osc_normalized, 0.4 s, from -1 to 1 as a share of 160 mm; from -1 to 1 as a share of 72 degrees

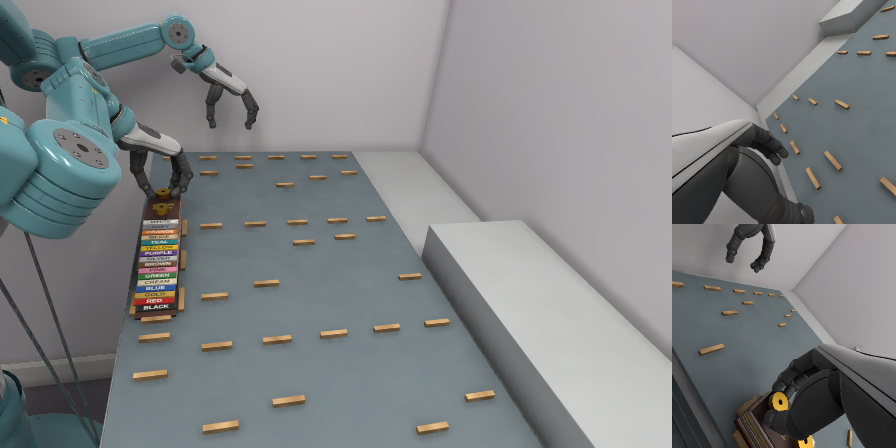R 334 172 84, 1 0 -100, 96 27 1, 23, tips 15 28 124, 24 65 126, 6 66 125. L 472 459 104, 0 0 -100, -100 0 0, 66, tips 15 -7 124, 21 -87 126, 4 -87 125. Base. Camera 413 -629 512, 26 81 -52, 97 -24 10

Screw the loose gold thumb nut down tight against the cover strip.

[-0.005, -0.004, -0.001, -0.008, 0.002, 0.618, 0.41, 0.000, -0.011, 0.000, 0.000, 0.016, -0.001, 0.000, 0.012, -0.001, 0.000, 0.000, 0.000, 0.000, 0.000, 0.000, -0.36, 0.000, 0.000, 0.000, 0.000, 0.000, 0.000, 0.000, 0.000, 0.000, 0.000, 0.000, 0.000]
